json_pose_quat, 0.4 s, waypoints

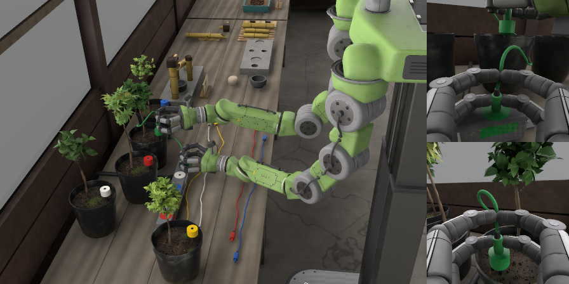R 717 -145 1016, 93 36 2, 36 -93 -3, 0, tips 19 -8 131, 18 5 131, -18 12 130, -18 -12 131. L 626 -115 897, 97 -22 2, -22 -97 1, 0, tips 18 9 130, 18 -5 130, -18 -13 129, -18 11 129. Base. Camera 237 1350 1969, 15 -81 -56, -99 -15 -4
{"right": {"position": [0.717, -0.145, 1.016], "rotation": [0.142, -0.691, -0.117, -0.699], "gripper": 0.000, "thumb": [0.019, -0.008, 0.131], "index": [0.018, 0.005, 0.131], "middle": [-0.018, 0.012, 0.130], "ring": [-0.018, -0.012, 0.131]}, "left": {"position": [0.626, -0.115, 0.897], "rotation": [0.084, 0.697, -0.074, 0.709], "gripper": 0.000, "thumb": [0.018, 0.009, 0.130], "index": [0.018, -0.005, 0.130], "middle": [-0.018, -0.013, 0.129], "ring": [-0.018, 0.011, 0.129]}, "base": [0.000, 0.000, 0.000]}

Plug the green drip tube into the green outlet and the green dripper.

{"right": {"position": [0.716, -0.144, 1.014], "rotation": [0.139, -0.693, -0.120, -0.697], "gripper": 0.029, "thumb": [0.019, -0.022, 0.130], "index": [0.018, 0.022, 0.130], "middle": [-0.018, 0.023, 0.130], "ring": [-0.018, -0.023, 0.130]}, "left": {"position": [0.627, -0.115, 0.896], "rotation": [0.086, 0.697, -0.073, 0.708], "gripper": 0.029, "thumb": [0.018, 0.022, 0.130], "index": [0.018, -0.022, 0.130], "middle": [-0.018, -0.024, 0.131], "ring": [-0.018, 0.023, 0.131]}}
